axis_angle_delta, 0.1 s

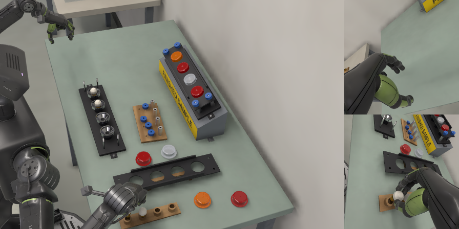R 246 -386 72, -1 -1 -100, 71 70 -1, 17, tips 15 32 123, 24 64 125, 6 63 125, -10 40 61, -21 41 55. L 368 473 134, 1 1 -100, -100 4 -1, 62, tips 15 -8 124, 24 -85 125, 7 -85 125, -10 -40 66, -21 -39 60. Base. Camera -94 -1113 1261, 40 60 -70, 86 -51 5

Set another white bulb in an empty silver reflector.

right position: 2.7 3.7 1.8; rotation: -0.14 0.30 0.94 0.1; gripper: 0.2; thumb: 0.1 1.3 -0.4; index: -0.1 -0.7 -0.2; middle: 0.1 -0.6 -0.3; ring: 0.0 0.0 -0.3; little: 0.0 0.0 -0.2
left position: 0.0 0.0 0.0; gripper: 6.2; thumb: 0.0 0.0 0.0; index: 0.0 0.0 0.0; middle: 0.0 -0.1 0.0; little: 0.0 0.0 -0.1
base: 0.0 0.0 0.0
